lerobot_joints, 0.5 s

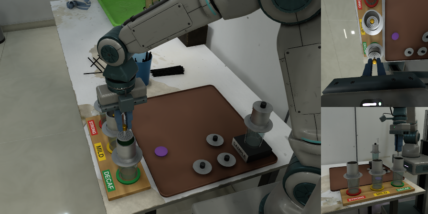R joints -41 17 10 108 -3 55 46, 358 341 211, 0 0 -100, 10 -100 0, 13. Torso joints 449. Camera -229 427 743, 74 -23 -63, -29 -96 2
{"j1.pos": -40.6, "j2.pos": 16.6, "j3.pos": 9.6, "j4.pos": 108.3, "j5.pos": -3.1, "j6.pos": 55.3, "j7.pos": 46.1, "grip.pos": 12, "t1.pos": 448.8}

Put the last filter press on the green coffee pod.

{"j1.pos": -41.1, "j2.pos": 18.0, "j3.pos": 9.6, "j4.pos": 110.5, "j5.pos": -3.6, "j6.pos": 51.8, "j7.pos": 47.0, "grip.pos": 9, "t1.pos": 448.8}
